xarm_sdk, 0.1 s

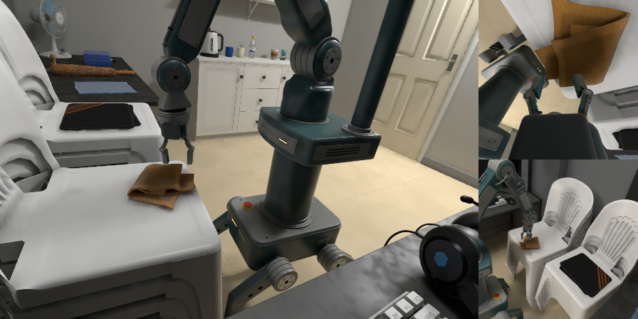R 427 80 756, -8 3 -100, 91 -41 -9, 47. Base. Camera 546 653 1054, -40 -81 -44, -91 39 11
arm.set_servo_cartesian([426.9, 80.5, 756.2, -175.1, 0.1, 66.0])
arm.set_gripper_position(566)
base.move(0.0, 0.0, 0.0)

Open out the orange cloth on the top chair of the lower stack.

arm.set_servo_cartesian([428.3, 78.6, 720.6, -172.4, 0.0, 66.0])
arm.set_gripper_position(513)
base.move(0.0, 0.2, 0.0)
